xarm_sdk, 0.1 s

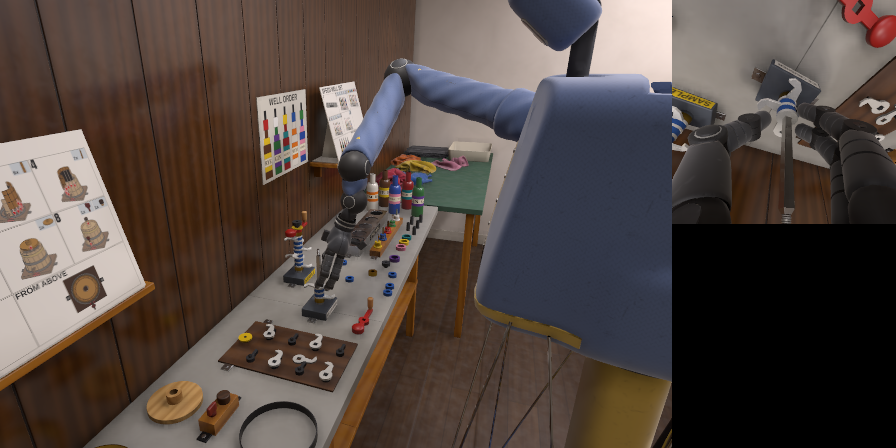R 641 0 107, 29 20 -94, -57 82 0, 33, tips 0 -29 176, 15 27 178, -15 27 178. Base. Camera 10 971 736, 48 -80 -36, -86 -51 -1
arm.set_servo_cartesian([640.8, -0.1, 106.9, -180.0, 20.7, -145.1])
arm.set_gripper_position(182)
arm.move_thumb(0.0, -28.5, 176.4)
arm.move_index(15.2, 26.7, 177.9)
arm.move_middle(-15.2, 26.6, 178.2)
base.move(0.0, 0.0, 0.0)

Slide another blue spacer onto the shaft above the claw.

arm.set_servo_cartesian([619.7, -17.4, 118.7, -179.9, 18.9, -144.6])
arm.set_gripper_position(181)
arm.move_thumb(0.0, -28.6, 176.1)
arm.move_index(15.2, 26.0, 178.0)
arm.move_middle(-15.2, 26.0, 177.8)
base.move(-0.1, 0.0, 0.0)
